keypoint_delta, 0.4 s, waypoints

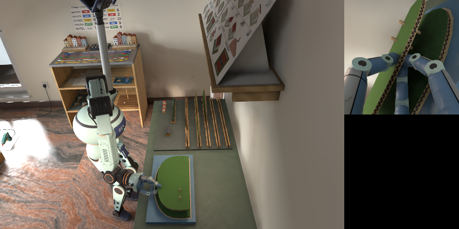R -120 1003 833, 93 3 -36, -2 100 2, 1, tips 0 -13 146, 5 4 146, -5 4 145. Base. Camera 1909, -3 57 82, 100 6 0

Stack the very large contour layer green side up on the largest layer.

R500499499501482502499524503t500520489i477486481m523486481
